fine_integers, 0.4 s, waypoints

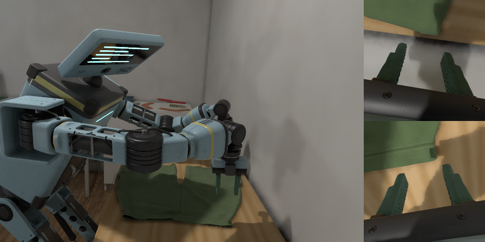R 642 -119 908, 4 0 -100, 100 7 4, 50. L 689 299 910, 32 2 -95, -6 100 0, 50. Base. Camera 546 -973 1370, -8 96 -26, 99 10 6
64220,-11896,90766,21253,22751,461,5003,68913,29860,91019,-815,28090,207,4967,0,0,0

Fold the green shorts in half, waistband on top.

64787,-12088,85178,21250,22784,399,5003,69546,30533,85659,-834,28320,154,4967,-13,15,-3
